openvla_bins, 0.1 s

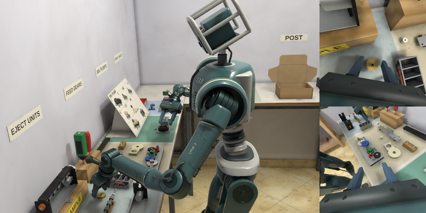R 31 84 1745, -36 84 -41, -85 -12 51, 54. L -252 353 1343, -32 76 57, 59 -31 74, 51. Base. Camera 780, -6 -94 -32

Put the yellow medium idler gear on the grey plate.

128 128 128 128 128 128 124 128 130 129 128 128 128 118 128 128 128
